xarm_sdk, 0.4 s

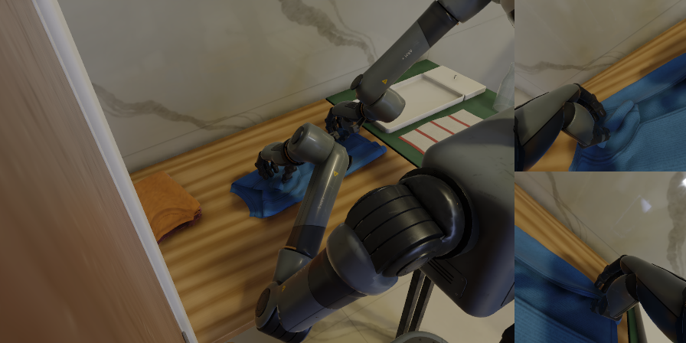R 599 -94 38, 24 1 -97, 97 8 24, 23, tips 16 27 123, 25 67 125, 6 66 124, -14 67 121. L 535 142 47, 12 2 -99, -96 -25 -13, 21, tips 17 -28 124, 25 -66 124, 6 -66 125, -14 -65 121. Base. Camera -167 512 766, 69 -30 -66, -48 -87 -10
right.set_servo_cartesian([598.7, -94.5, 37.9, 166.0, 0.3, 94.6])
right.set_gripper_position(203)
right.move_thumb(16.5, 27.0, 123.4)
right.move_index(25.3, 66.7, 124.7)
right.move_middle(5.6, 66.1, 124.3)
right.move_ring(-14.3, 66.7, 120.9)
left.set_servo_cartesian([535.2, 141.9, 47.0, -172.8, -0.7, -75.6])
left.set_gripper_position(189)
left.move_thumb(17.1, -27.8, 123.5)
left.move_index(25.2, -65.7, 124.5)
left.move_middle(5.6, -65.5, 124.6)
left.move_ring(-14.2, -65.5, 121.3)
base.move(0.0, 0.0, 0.0)

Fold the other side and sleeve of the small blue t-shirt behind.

right.set_servo_cartesian([584.6, -95.1, 46.4, 173.4, 0.5, 94.6])
right.set_gripper_position(201)
right.move_thumb(17.2, 26.4, 123.9)
right.move_index(25.3, 66.1, 124.7)
right.move_ring(-14.6, 66.7, 120.5)
left.set_servo_cartesian([529.4, 141.2, 60.6, -176.4, -0.8, -77.8])
left.set_gripper_position(187)
left.move_thumb(17.6, -27.1, 123.3)
left.move_index(25.4, -65.5, 124.4)
left.move_ring(-14.6, -65.6, 121.4)
